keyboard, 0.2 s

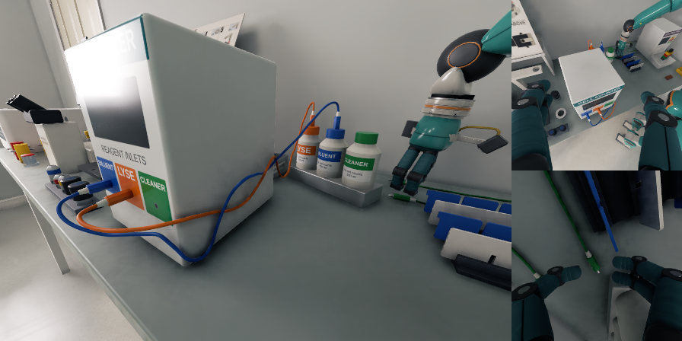R 318 165 350, -6 99 9, -81 0 -58, 39, tips 0 -29 129, 12 28 131, -12 28 131. L -246 -216 201, 69 58 43, 53 0 -85, 126, tips 0 75 145, 12 -74 147, -12 -74 147. Base. Camera 198, 0 33 94, 100 0 0

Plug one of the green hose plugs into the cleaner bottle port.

R> d1 f3 w2 i1 q1 l1 x2 index 0 -1 0 middle 0 -1 0
